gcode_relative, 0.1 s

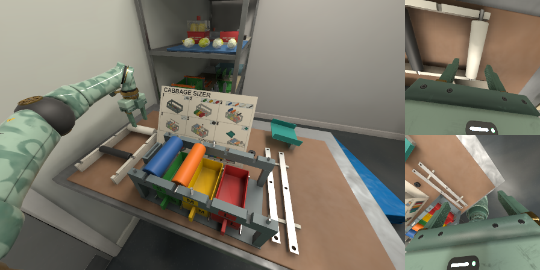R 454 -331 313, 0 0 -100, -50 -87 0, 110. L 621 484 104, -1 -1 -100, 100 -9 -1, 60. Base. Head 18 39. Camera 194 27 460, 74 24 -63, 31 -95 0

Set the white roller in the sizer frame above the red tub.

T2 G91 G1 X1.5 Y2.9 Z-1.9 A0.1 B0.0 C1.0 S59.7
